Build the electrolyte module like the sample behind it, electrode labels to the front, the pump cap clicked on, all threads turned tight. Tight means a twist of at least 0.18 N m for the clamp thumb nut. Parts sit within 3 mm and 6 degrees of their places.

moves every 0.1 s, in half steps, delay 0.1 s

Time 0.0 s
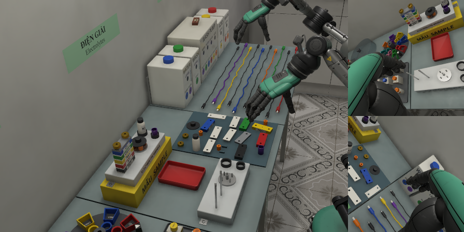C533 R566645596501600500400501498096t515488623i521606624m504606625r487607622l472604602e641648639 L555647473500600500600500502096t515512623i521394624m504394625r487393622l472396602e629645421

hold
B501497495
B503490483
R500500503 B505479466
B506470450
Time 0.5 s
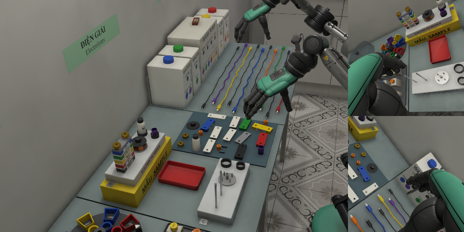C533 R567645601501600500400501501096t515488623i521606624m504606625r487607622l472604602e643648642 L553648478500600501600500499096t515512623i521394624m504394625r487393622l472396602e626645424

L500498516 B508462437
B509458430
B509457429
B508460433
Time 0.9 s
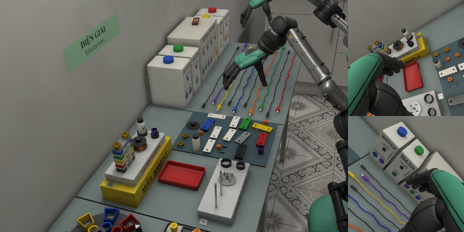C533 R582645646501600499402501522096t515488623i521606624m504606625r487607622l472604602e666648669 L543648529500600500598500479096t515512623i521394624m504394625r487393622l472396602e603645461

B507465440
B505472452
B504481469
B502492486
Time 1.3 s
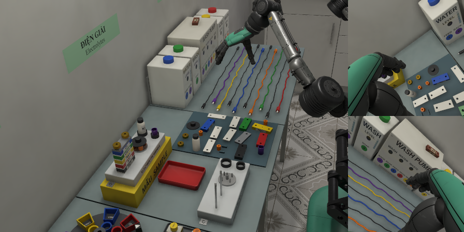C533 R598645672500600499406501535096t515488623i521606624m504606625r487607622l472604602e682648682 L543647561500600499594500466096t515512623i521394624m504394625r487393622l472396602e594645483

hold
hold
hold
hold
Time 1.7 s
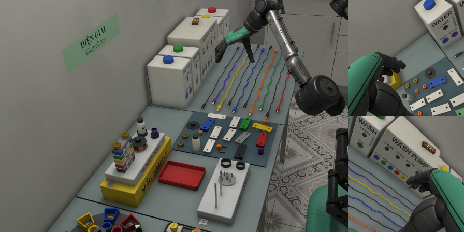C533 R599645672501600499407501536096t515488623i521606624m504606625r487607622l472604602e686648684 L543648562500600500594500465096t515512623i521394624m504394625r487393622l472396602e592645487

hold
hold
hold
hold
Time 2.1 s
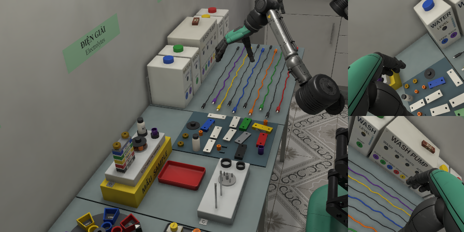C533 R599645673501600499407501536096t515488623i521606624m504606625r487607622l472604602e686648685 L543648563500600500594500465096t515512623i521394624m504394625r487393622l472396602e592645487

Lm500501500
Li498500500m500515500r500508501l500501501
Li496500500m500547485r500538496l502520507
Li495500500m501555465r502563471l505552498
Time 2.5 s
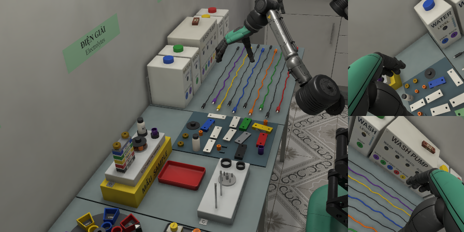C533 R599645673501600499407501536096t515488623i521606624m504606625r487607622l472604602e685648684 L543648563500600500594500465096t515512623i520394624m504404625r488399622l472397603e592645487

Lm502542453r502554450l507562471
Li498500500m502518464r502527451l505541452
Lr501505473l502514464
Ll500501485
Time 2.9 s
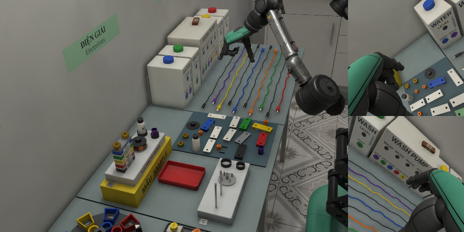C533 R599645673501600499407501536096t515488623i521606624m504606625r487607622l472604602e686648684 L543648563500600500594500465071t515512623i516395624m506456577r490461571l479462570e592645487

Lr500499497l501500498
L506510500500504500500t500495501i500505501l501499496
L514526502500510500500t500489501i500511501
L526552504500518500500t500488501i500511501
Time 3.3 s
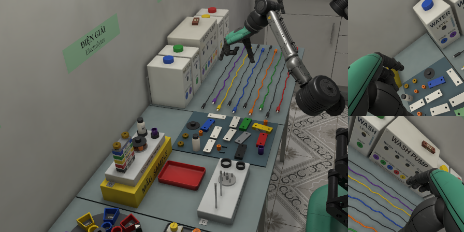C533 R599645673501600499407501536096t515488623i521606624m504606625r487607622l472604602e686648684 L544649563500600500593500463067t515509624i515398625m506457575r490460566l479461562e592646487

L539578507500528500500t500487500i500512500l500500499
L549600508500536500500t500488500i500513500
L556612509500540500500t500487500i500513500e516554445
L559618509501542498500t500487500i500513500e523550443
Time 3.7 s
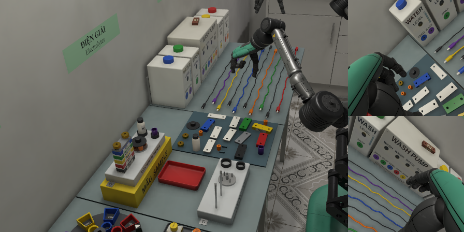C533 R599645673501600499407501536096t515488623i521606624m504606625r487607622l472604602e686648684 L552666564500600499583500444042t515493624i516415625m506457575r490460566l479461560e593654479

L559618509501542498500t500488500i500512500e524546452
L559618509501542498500t500490500i500512500e525544456
L559620509500542500500t500491500i500504500
L554610508500540500500t500493500i500504500
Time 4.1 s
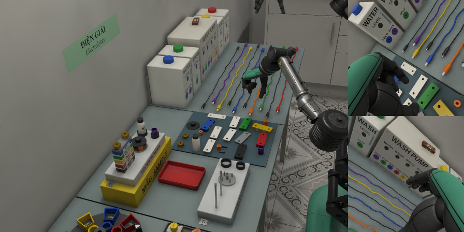C533 R599645673501600499407501536096t515488623i521606624m504606625r487607622l472604602e686648684 L566694567500600500560500420019t515478624i516430625m506457574r490460566l479461560e599666467

L549598508501536498500t500497500i499503500
L539578507501528498500t500501500i500501500
L527556505500520500500t501490498i501511498m500500498r500500499l500500499
L516532503500512500500t500498500i500501500m500499500r501500500
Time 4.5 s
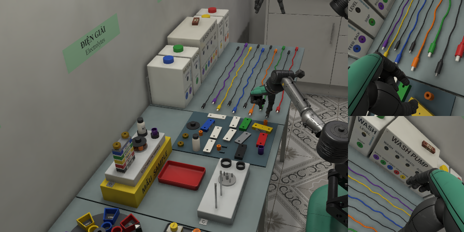C533 R599645673501600499407501536096t515488623i521606624m504606625r487607622l472604602e686648684 L574710568500600500543500410015t515475624i515432625m506457574r490460566l479461560e601671464

Lt501491498i501508498m500500499r500500499
L501502498t499503501i499496501m500500501r500500501l501500500
hold
Lt499505501
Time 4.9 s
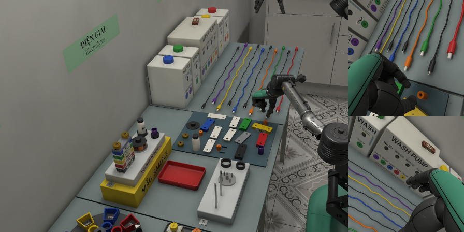C533 R599645673501600499407501536096t515488623i521606624m504606625r487607622l472604602e686648684 L575713568500600500540500408008t516470624i516436625m506457574r490460566l479461559e602672463

L502504501
L503514503
L503532503
L502550501
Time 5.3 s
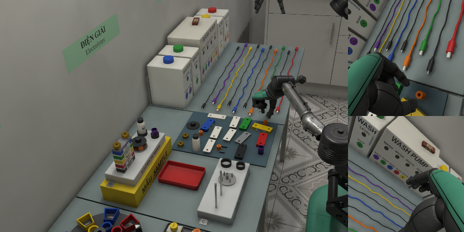C533 R599645673501600499407501536096t515488623i521606624m504606625r487607622l472604602e686648684 L576715569500600500540500408013t515473624i515434625m506457574r490460566l479461559e602673463

L500552500
L500538500
L500520500500500500500
hold
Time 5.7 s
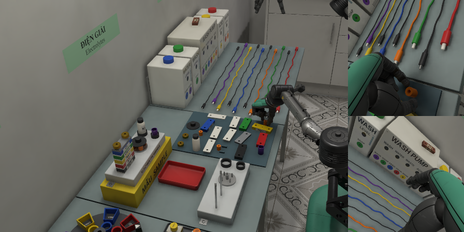C533 R599645673501600499407501536096t515488623i521606624m504606625r487607622l472604602e686648684 L576724569500600500540500408013t515473624i515434625m506457574r490460566l479461559e602676463

hold
hold
Lt500494500i500505500
hold
Li500505500
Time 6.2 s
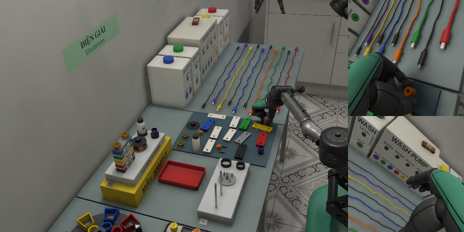C533 R599645673501600499407501536096t515488623i521606624m504606625r487607622l472604602e686648684 L576724569500600500540500408009t515471624i515436626m506457574r490460566l479461559e602676463

Lt500496500i501505500
Lt500498499i500503499
Lt500494498i501507498m500500498r500500498l500500499
Lt501490497i502510497m500500497r500500497l500500497
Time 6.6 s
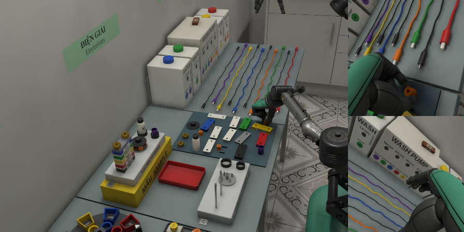C533 R599645673501600499407501536096t515488623i521606624m504606625r487607622l472604602e686648684 L576724569500600500540500408004t515467624i516440625m506457574r490460566l479461559e602676463

Lt501489497i502510497m500500497
L498490496m500500497r500500497l501500497
L495472490t501489497i501510497m500500497r500500497
L486462480500502500500m500500497l501499498
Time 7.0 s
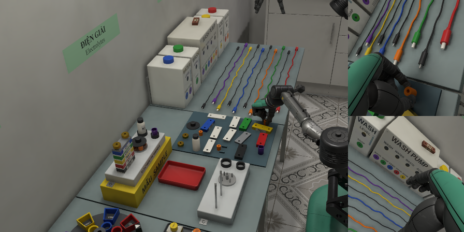C533 R599645673501600499407501536096t515488623i521606624m504606625r487607622l472604602e686648684 L575723568500600500540500408002t515466624i516441625m507457570r490460562l479461556e602676463

L478462465500504500500m500500497r500500497l500499498
L463470442500506500500
L446476416500508500500t502490497m500500497r500499497l500500498
L435480398498508499500
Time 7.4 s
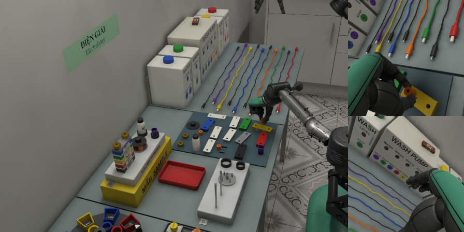C533 R599645673501600499407501536096t515488623i521606624m504606625r487607622l472604602e686648684 L570716559500600500537500407002t515466624i516441626m507456567r490460559l479460554e606673459

L429482390498510499500m500500497r500499498l500499498
L427484389500510500500
L426484387500510500500
L427482386500510500500m500499498r499499499l500499499
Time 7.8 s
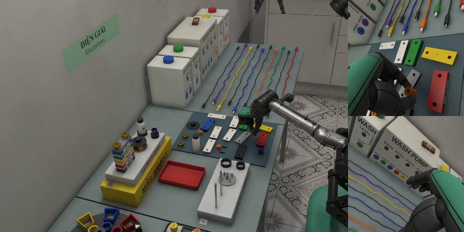C533 R599645673501600499407501536096t515488623i521606624m504606625r487607622l472604602e686648684 L553712533501600500530500405002t515466624i516441625m507456564r490459557l478459552e616670451

L428482387500512500500
L428482387499510502500
L427484389499510502500r500499499e482498511
L427484389499510502500e473496519
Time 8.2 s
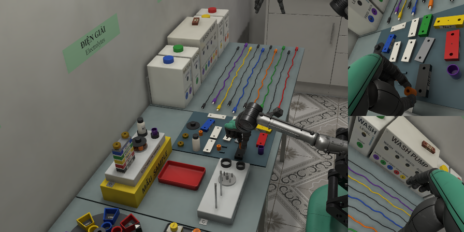C533 R599645673501600499407501536096t515488623i521606624m504606625r487607622l472604602e686648685 L541709512500600500524500403002t515466624i516441625m507455562r490458556l478458551e617670450

L427484389497510500500e457496531
L433492397497510500500
L443504413500508500500
L459516435500506500500
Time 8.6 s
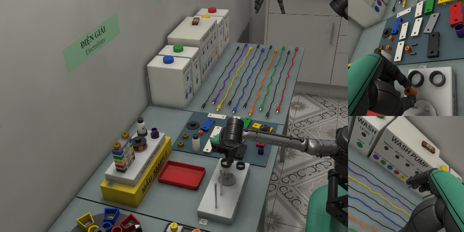C533 R599645673501600499407501536096t515488623i521606624m504606625r487607622l472604602e686648684 L525707488501600501516501401002t515466624i516441625m507455562r490457556l478458551e607670458

L471522457497504500500
L484518476
L492508491
hold
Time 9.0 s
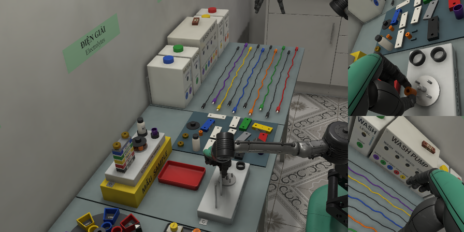C533 R599645673501600499407501536096t515488623i521606624m504606625r487607622l472604602e686648684 L522710482501600500514500401002t515466624i516441625m507455562r490457556l478458551e603671462

L500498500
hold
L500500500
L500502500
L500506500501500498500
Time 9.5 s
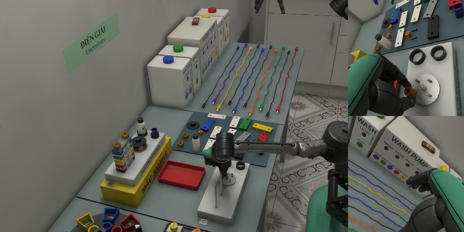C533 R599645673501600499407501536096t515488623i521606624m504606625r487607622l472604602e686648684 L521710482501600500514500401002t515466624i516441625m507455562r490457556l478458551e603671463

L500508500
L500510500
L500510500
L501512498
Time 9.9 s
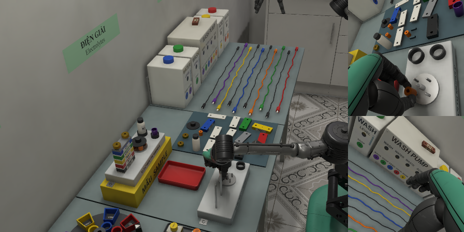C533 R599645673501600499407501536096t515488623i521606624m504606625r487607622l472604602e685648684 L521712482501600500514500401002t515466624i516441625m507455562r490457556l478458551e602671463

L501512498
L500510500
L500510500
L500508500
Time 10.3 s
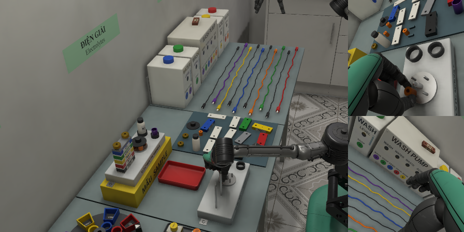C533 R599645673501600499407501536096t515488623i521606624m504606625r487607622l472604602e686648684 L521715482501600500514500401002t515466624i516441626m507455562r490457556l478458551e602672463

hold
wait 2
L500498500t501495498i501505498
Lt500499500i500501500
L500496500t500501500i500499500
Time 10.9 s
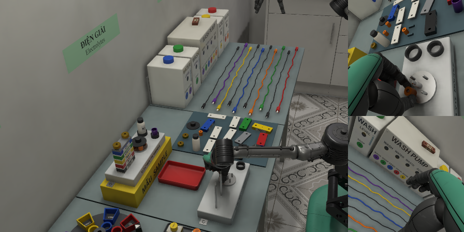C533 R599645673501600499407501536096t515488623i521606624m504606625r487607622l472604602e685648684 L521715482501600500514500401003t515466624i516440625m507455562r490457556l478458551e602672463

L500494500t500502500i500498500
L500480503t500502500i500498500
L501466508500496500500t500503500i499497500
L497460521500492500500t500505500i499495500m500501504r500500503l500501503
